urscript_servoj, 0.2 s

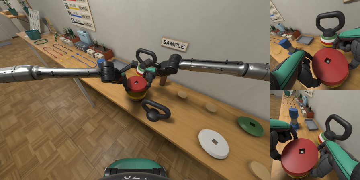R joints 99 46 -105 104 67 -41 65, 543 -57 107, -10 32 -94, 98 20 -4, 43, tips 8 7 124, 12 85 125, 6 45 63, -10 43 56, -22 42 51. L joints 98 42 -104 114 47 -61 106, 520 43 107, 4 -33 -94, -98 -21 4, 42, tips 9 -8 124, 12 -86 125, 6 -45 63, -10 -43 56, -22 -42 51. Torso joints 248. Base. Head 0 41. Camera 138 0 498, 66 0 -75, 0 -100 0
servoj([1.7222, 0.8014, -1.8263, 1.8204, 1.1632, -0.7221, 1.1424]) # right
rq_move(141) # right
set_thumb([0.008, 0.007, 0.124]) # right
set_index([0.012, 0.085, 0.125]) # right
set_middle([0.006, 0.045, 0.063]) # right
set_ring([-0.010, 0.043, 0.056]) # right
set_little([-0.022, 0.042, 0.051]) # right
servoj([1.7101, 0.7318, -1.8170, 1.9879, 0.8142, -1.0721, 1.8462]) # left
rq_move(143) # left
set_thumb([0.009, -0.008, 0.124]) # left
set_index([0.012, -0.086, 0.125]) # left
set_middle([0.006, -0.045, 0.063]) # left
set_ring([-0.010, -0.043, 0.056]) # left
set_little([-0.022, -0.042, 0.051]) # left
set_torso([0.248])
set_base([0.000, 0.000, 0.0000])
set_head([0.0009, 0.7223])

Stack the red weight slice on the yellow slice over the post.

servoj([1.7042, 0.7902, -1.8263, 1.8187, 1.1379, -0.7071, 1.1586]) # right
rq_move(180) # right
set_thumb([0.017, 0.018, 0.125]) # right
set_index([0.016, 0.077, 0.125]) # right
set_ring([-0.010, 0.043, 0.055]) # right
servoj([1.6912, 0.7211, -1.8183, 1.9817, 0.7901, -1.0571, 1.8540]) # left
rq_move(183) # left
set_thumb([0.016, -0.017, 0.124]) # left
set_index([0.016, -0.076, 0.125]) # left
